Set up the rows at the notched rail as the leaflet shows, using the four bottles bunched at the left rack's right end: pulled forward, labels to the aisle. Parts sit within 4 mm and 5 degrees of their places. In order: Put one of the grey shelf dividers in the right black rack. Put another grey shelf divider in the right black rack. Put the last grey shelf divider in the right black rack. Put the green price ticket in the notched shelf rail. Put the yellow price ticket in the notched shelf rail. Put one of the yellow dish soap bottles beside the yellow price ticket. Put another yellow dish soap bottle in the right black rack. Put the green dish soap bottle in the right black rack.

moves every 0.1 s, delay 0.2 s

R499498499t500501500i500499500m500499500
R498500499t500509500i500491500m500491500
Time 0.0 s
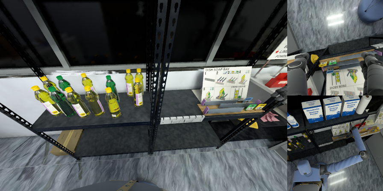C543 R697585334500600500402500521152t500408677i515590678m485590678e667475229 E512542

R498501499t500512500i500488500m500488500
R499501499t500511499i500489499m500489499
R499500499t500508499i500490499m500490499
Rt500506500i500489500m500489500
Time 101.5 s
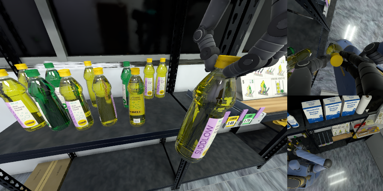C529 R533509289501600496538496408021t500478675i515521677m485520677e619436220 E514529

R498496499 B528444489
B530440488
B532438488
B533437487
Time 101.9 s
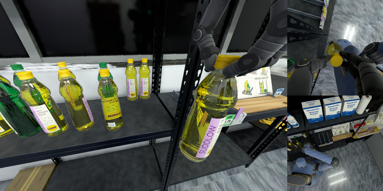C529 R533508289501600496538496408021t500478675i515521677m485520677e615436220 E514529

B532436487
B531437488
B531439488
B530443488
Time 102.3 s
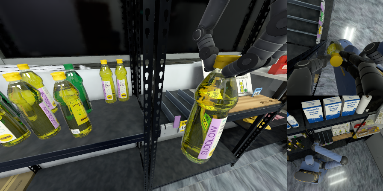C529 R532508289501600496538496408021t500478675i515521677m485520677e615436220 E514529

B527447489
B524452491
B521459492
B518466493
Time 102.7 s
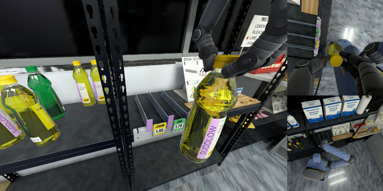C529 R532508289501600496538496408021t500478675i515521677m485520677e618436220 E514529

B514473495
B509481496
B505490498
hold
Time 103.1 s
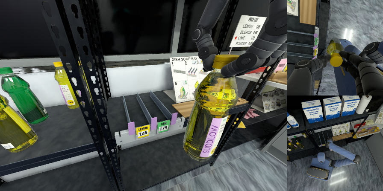C529 R532508289501600496538496408021t500478675i515521677m485520677e617436220 E514529

hold
hold
hold
R496496501
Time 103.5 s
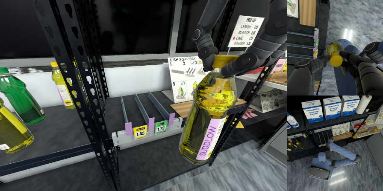C529 R532508289501600496538496408021t500478675i515521677m485520677e618436221 E514529

R491496504
R484495507
R478494510500501499500
R470493514500502500500
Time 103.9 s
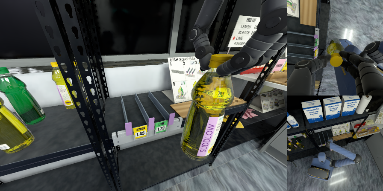C529 R530508290501600496538496408021t500477675i515521677m485520677e617436222 E514529

R464493518500502500500
R459493522500502500500e471492527
R456492523501502500500e466491526
R458492525501502500500e465492525
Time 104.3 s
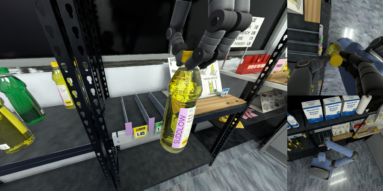C529 R515507298502600495536495407021t500477675i515521677m485520677e604431234 E514529

R462493526501502500500e466494523
R467494528e468495521
R472494529501502500500e470497519
R478495530e473498517
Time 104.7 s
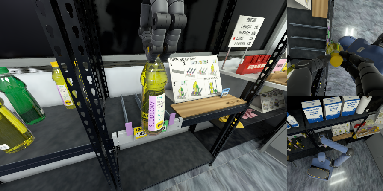C529 R499505309502600496533495406021t500477675i515521677m485520677e589428244 E514529

R483498530e473497509
R487501529500501500500e476496504
R489504528e481499508
R490506530501501500500e485503516
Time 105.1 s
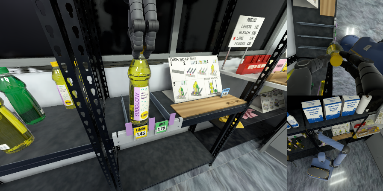C529 R492506322502600495532495405021t500477675i515521677m485520677e576426250 E514529

R490508531e485505521
R489508533501501500500e483506522
R488507535e480506522
R486505537e474506521
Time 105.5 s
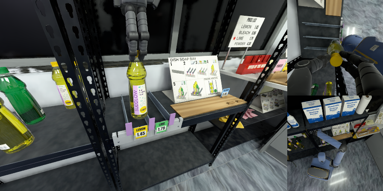C529 R489510334502600495531495405021t500477675i515521677m485520677e571427256 E514529

R486502540e469506520
R486499542e464507519
R486497542e461508518
R486496539e462508517
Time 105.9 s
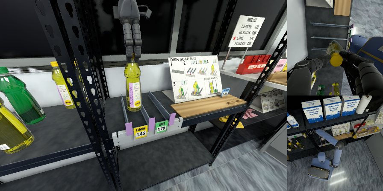C529 R483513353502600495530495405021t500477675i515521677m485520677e555431267 E514529

R487496535e465509516
R490496529501501500500e472510516
R492497522e477510513
R495496514e484507508
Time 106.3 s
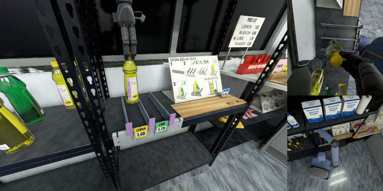C529 R478513369502600495530495405021t500477675i515521677m485520677e541435274 E514529

R497496508e489504504
R499496503e494502502
Re496502501
hold
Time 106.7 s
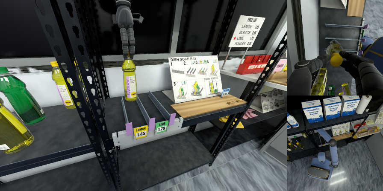C529 R477513373502600496529496404021t500477675i515521677m485520677e536436276 E514529

hold
Rt500519492i500482493m500484493
hold
hold
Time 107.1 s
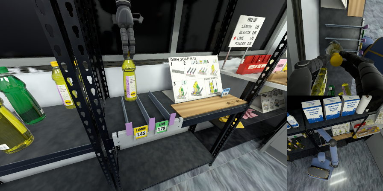C529 R477513373502600496529496404021t500477675i515521677m485520677e536436276 E514529

R501497498
R502497498
hold
hold
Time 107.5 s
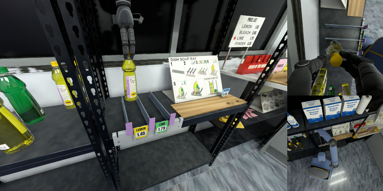C529 R477513373502600496529496404021t500477675i515521677m485520677e537436276 E514529

R499496499
hold
R498495498
R498495497500499500500
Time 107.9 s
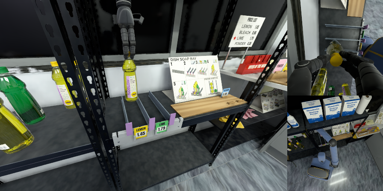C529 R477513373502600496529496404021t500477675i515521677m485520677e537436276 E514529

R498494496
R499495497500499500500
R499494497
R499497497500499499500
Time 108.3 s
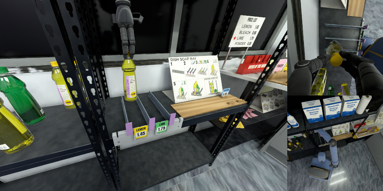C529 R477512372502600496530496405021t500477675i515521677m485520677e537436276 E514529

R498503497
R498510498
R500514499
R500516499
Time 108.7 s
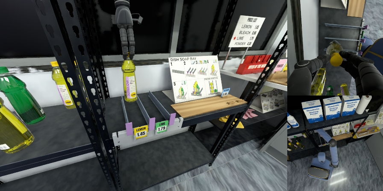C529 R476515372503600496531496405021t500477675i515521677m485520677e538436277 E514529

R499514499
R499510498500500501500
R500506499
R500502499
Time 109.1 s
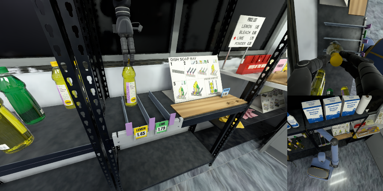C529 R476522372502600496531496405021t500477675i515521677m485520677e544438281 E514529

hold
hold
hold
R499500499t500517494i500484494m500486495
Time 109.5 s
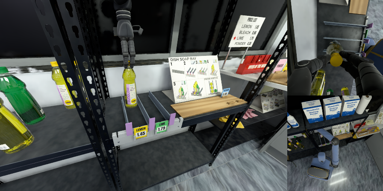C529 R476524372502600496531496405021t500477675i515521677m485520677e546439283 E514529

Rt500508498i500493498m500494498
Rt500499500i500501500m500501500
Rt500498500i500502500m500502500
Rt500497500i500503500m500503500
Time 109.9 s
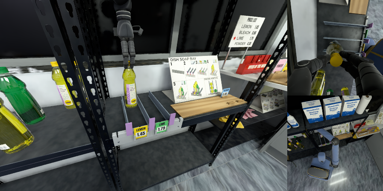C529 R476524372502600496531496405022t500476676i515522677m485521677e546439283 E514529

Rt500497500i500503500m500503500
Rt500490500i500511500m500511500
Rt500490500i500513500m500512500
Ri500509500
